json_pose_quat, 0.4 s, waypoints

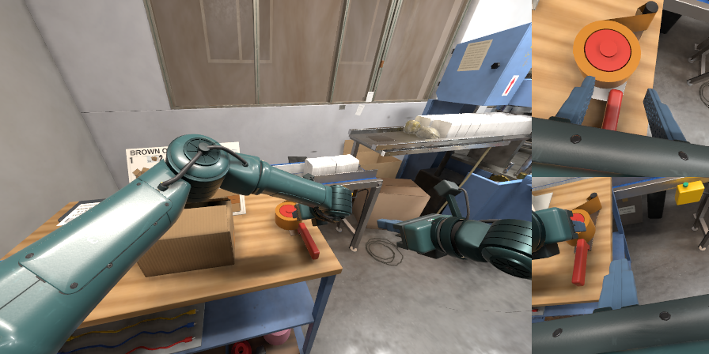R 481 -235 184, 75 35 -57, 42 -91 0, 0. L 586 -54 104, 63 23 -74, 34 -94 0, 60. Base. Head 8 30. Camera 119 13 506, 86 12 -50, 14 -99 0
{"right": {"position": [0.481, -0.235, 0.184], "rotation": [0.102, -0.864, -0.190, -0.455], "gripper": 0.000}, "left": {"position": [0.586, -0.054, 0.104], "rotation": [0.060, -0.919, -0.163, -0.353], "gripper": 0.060}, "base": [0.000, 0.000, 0.000], "head": [0.139, 0.523]}

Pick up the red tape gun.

{"left": {"position": [0.595, -0.049, 0.022], "rotation": [0.057, -0.924, -0.161, -0.342], "gripper": 0.045}, "head": [0.137, 0.523]}
